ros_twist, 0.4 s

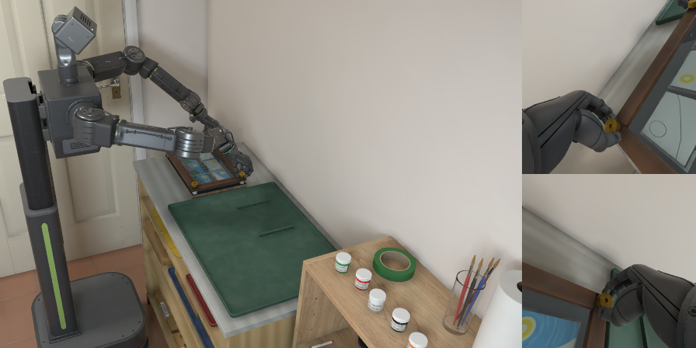R 638 -154 895, 0 0 -100, 95 -30 0, 16, tips 11 25 104, 19 54 105, 5 53 105, -8 34 49, -18 34 44. L 635 157 895, -2 1 -100, -95 31 2, 18, tips 13 -25 104, 20 -56 105, 5 -56 105, -8 -35 48, -18 -34 43. Base. Camera -142 -1773 2000, 40 75 -52, 90 -44 6

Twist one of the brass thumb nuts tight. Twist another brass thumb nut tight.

right_twist: {linear: {x: -0.002, y: 0.001, z: -0.001}, angular: {x: -0.01, y: 0.01, z: -1.22}}
right_gripper: {position: 0.003}
right_thumb: {thumb_x: -0.004, thumb_y: -0.048, thumb_z: 0.026}
right_index: {index_x: 0.004, index_y: 0.026, index_z: 0.011}
right_middle: {middle_x: 0.003, middle_y: 0.028, middle_z: 0.013}
right_ring: {ring_x: 0.000, ring_y: 0.002, ring_z: -0.003}
right_little: {little_x: -0.001, little_y: 0.002, little_z: -0.002}
left_twist: {linear: {x: 0.002, y: 0.000, z: 0.000}, angular: {x: 0.00, y: -0.01, z: -1.24}}
left_gripper: {position: 0.002}
left_thumb: {thumb_x: 0.006, thumb_y: -0.035, thumb_z: -0.018}
left_index: {index_x: -0.001, index_y: 0.014, index_z: -0.007}
left_middle: {middle_x: -0.001, middle_y: 0.020, middle_z: -0.010}
left_ring: {ring_x: 0.000, ring_y: 0.000, ring_z: 0.000}
left_little: {little_x: 0.000, little_y: 0.000, little_z: 0.000}
cmd_vel: {linear: {x: 0.000, y: 0.000}, angular: {z: 0.000}}
